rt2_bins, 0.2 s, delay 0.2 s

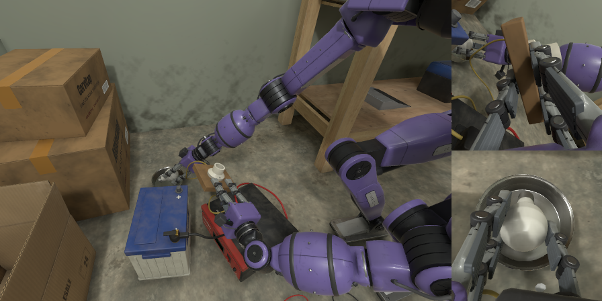R 704 -511 73, 69 -21 -69, -30 -95 -1, 50. L 548 -220 257, 18 -98 0, -40 -7 91, 20. Camera 667 258 806, -21 -75 -63, -97 24 3

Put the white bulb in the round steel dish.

0 128 128 128 128 128 128 120 128 128 128 128 128 128 255
